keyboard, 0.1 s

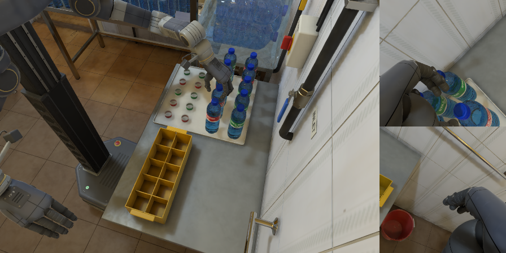R -346 638 181, 0 100 0, 92 0 -40, 96, tips 15 -12 123, 21 106 124, 4 106 125, -13 107 122, -28 104 102. L 98 731 656, 0 100 0, -88 0 47, 44, tips 15 -17 124, 24 -76 125, 6 -76 125, -10 -40 66, -22 -39 60. Base. Camera 995, -1 83 56, 100 1 0

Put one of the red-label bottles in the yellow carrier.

L> f2 e1 x8 thumb 0 -6 -1 index 0 4 0 middle 0 4 -1
